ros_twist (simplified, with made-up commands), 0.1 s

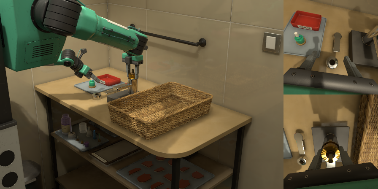R 688 62 149, 0 0 -100, 11 -99 0, 46. L 560 250 117, 71 -4 -71, -5 -100 1, 76. Base. Camera -595 -1286 771, 66 66 -37, 71 -71 0

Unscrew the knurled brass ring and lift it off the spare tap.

right_twist: {linear: {x: 0.000, y: -0.003, z: 0.001}, angular: {x: -0.01, y: 0.02, z: 1.76}}
right_gripper: {position: 0.036}
left_twist: {linear: {x: 0.000, y: 0.000, z: 0.000}, angular: {x: 0.00, y: 0.00, z: 0.00}}
left_gripper: {position: 0.076}
cmd_vel: {linear: {x: 0.000, y: 0.000}, angular: {z: 0.00}}
